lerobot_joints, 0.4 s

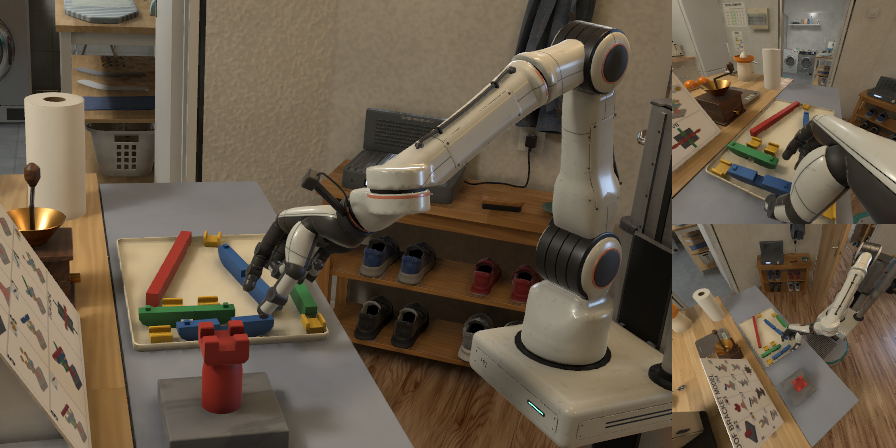R joints -14 4 114 -74 70 129, 631 -40 75, 53 -5 -85, -9 -100 0, 44, tips 21 22 177, 21 111 178, 9 62 105, -14 57 94, -30 56 85. Torso joints 405. Base. Camera 1127 1222 709, -41 -84 -35, -91 41 7
{"j1.pos": -13.8, "j2.pos": 3.7, "j3.pos": 114.5, "j4.pos": -73.9, "j5.pos": 70.5, "j6.pos": 128.8, "grip.pos": 32, "thumb_x.pos": 20.9, "thumb_y.pos": 21.7, "thumb_z.pos": 176.8, "index_x.pos": 20.8, "index_y.pos": 111.1, "index_z.pos": 178.0, "middle_x.pos": 8.7, "middle_y.pos": 61.9, "middle_z.pos": 105.2, "ring_x.pos": -14.4, "ring_y.pos": 57.1, "ring_z.pos": 94.2, "little_x.pos": -30.2, "little_y.pos": 55.6, "little_z.pos": 84.7, "t1.pos": 404.7, "forward.pos": 0.0, "left.pos": 0.0, "turn_left.pos": 0.0}

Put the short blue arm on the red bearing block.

{"j1.pos": -13.9, "j2.pos": 4.0, "j3.pos": 114.5, "j4.pos": -74.0, "j5.pos": 70.2, "j6.pos": 129.2, "grip.pos": 21, "thumb_x.pos": 22.0, "thumb_y.pos": 34.9, "thumb_z.pos": 175.9, "index_x.pos": 22.0, "index_y.pos": 98.2, "index_z.pos": 177.1, "middle_x.pos": 8.7, "middle_y.pos": 61.9, "middle_z.pos": 105.0, "ring_x.pos": -14.4, "ring_y.pos": 57.1, "ring_z.pos": 92.7, "little_x.pos": -29.8, "little_y.pos": 55.8, "little_z.pos": 84.5, "t1.pos": 404.7, "forward.pos": -0.1, "left.pos": -0.2, "turn_left.pos": 0.0}
